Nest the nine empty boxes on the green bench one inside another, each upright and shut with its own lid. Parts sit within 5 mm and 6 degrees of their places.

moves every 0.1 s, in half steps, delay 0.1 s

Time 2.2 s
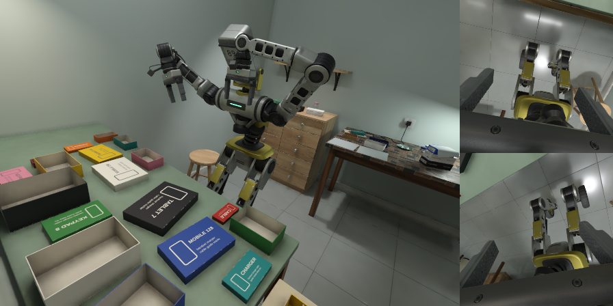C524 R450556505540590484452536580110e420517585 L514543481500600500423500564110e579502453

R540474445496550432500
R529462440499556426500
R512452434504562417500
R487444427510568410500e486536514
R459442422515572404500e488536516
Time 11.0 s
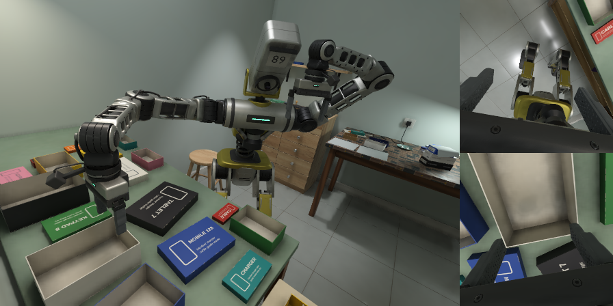C524 R439599356500600500423500563087e433544428 L571543437500600500400500491110e637502464

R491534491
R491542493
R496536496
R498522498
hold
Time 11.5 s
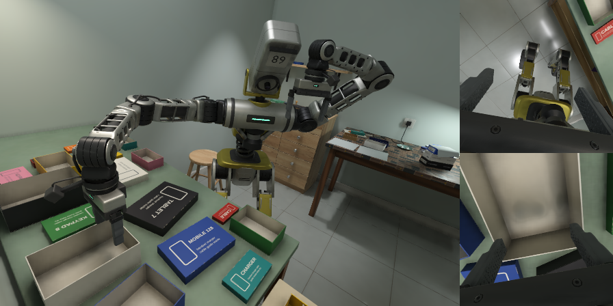C524 R438607355500600500423500563087e433548426 L571543437500600500400500491110e637502464

hold
hold
hold
R500488500
R494480503
R474482505500498500500
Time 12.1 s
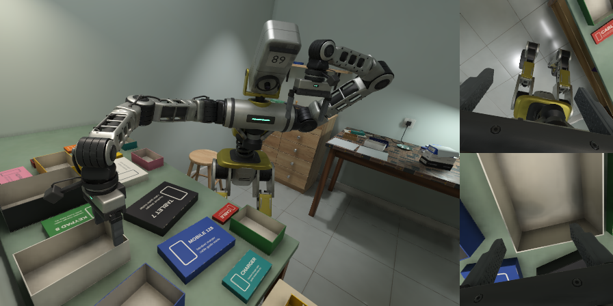C524 R437605355499600500423500563087e433548427 L571543437500600500400500491110e637502464

R455492507500496500500
R461510507e491502509
R480524504e495504507
R494518501
hold
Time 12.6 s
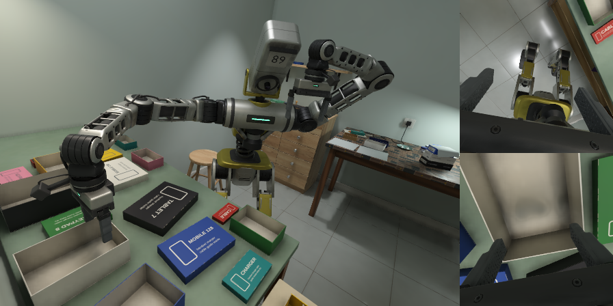C524 R430607356500600500421500562087e432548428 L571543437500600500400500491110e637502464

hold
hold
R500518500
R500534500
R500544500
R500544500
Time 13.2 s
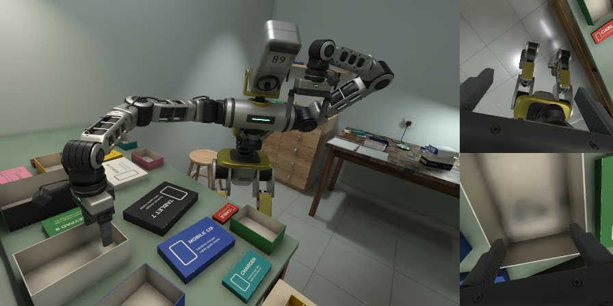C524 R430612356500600500421500562087e432551428 L571543437500600500400500491110e637502464

R500542500
R500536500
R500520500
R500506500498500500518
hold
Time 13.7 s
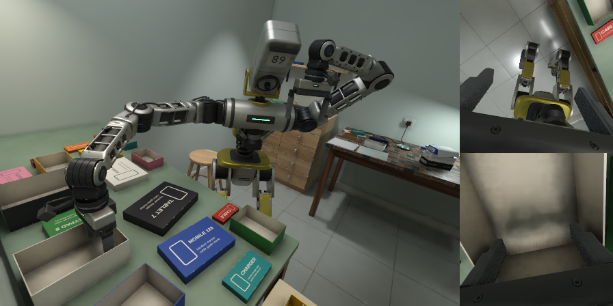C524 R430621356500600500421500562087e432554427 L571543437500600500400500491110e637502464

R500500500
hold
hold
hold
R500498500
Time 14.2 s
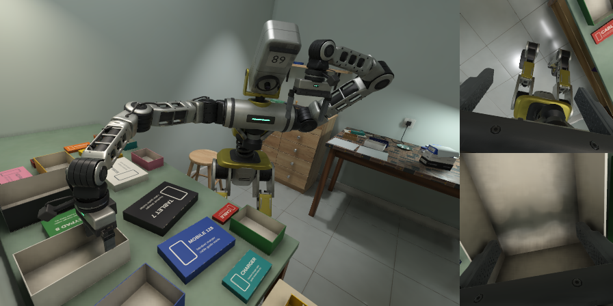C524 R430621356499600499421500562102e431554428 L571543437500600500400500491110e637502464

R500492500
R500478500
R500448500
R500422502e498462502
R497404508500498500500
R492400519500496500500
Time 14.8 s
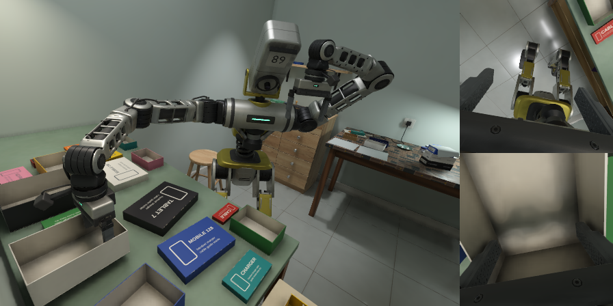C524 R430608356499600499421500562102e431547429 L571543437500600500400500491110e637502464

R478418549500492500500
R463442577500486500500
R453462596500482500500
R453472598502482500500
R461480583502484500500
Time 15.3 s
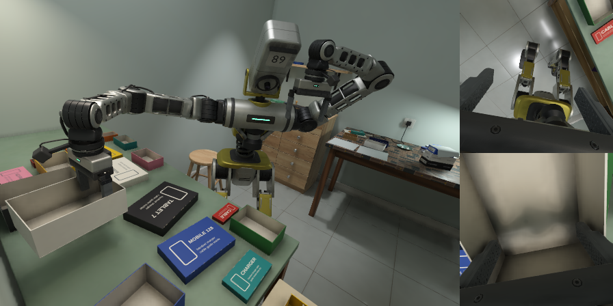C524 R423592371499600499416500554102e420544443 L571543437500600500400500491110e637502463

R471486562500488500500
R484492536500492500500
hold
hold
hold
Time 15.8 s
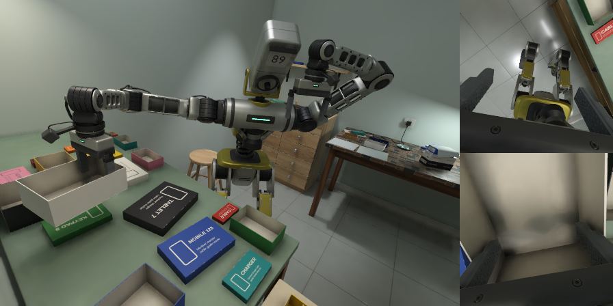C524 R417588385500600499411500546102e413548456 L571543437500600500400500491110e637502464

hold
hold
B499500499
B499500497
B500500495
B500500493
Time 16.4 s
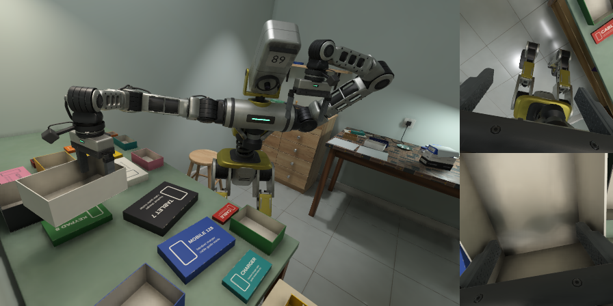C524 R416588386500600499411500546102e413548457 L571543438500600500400500492110e637502463

B500500491
B500500489
B500500487
B500500486
B500500484
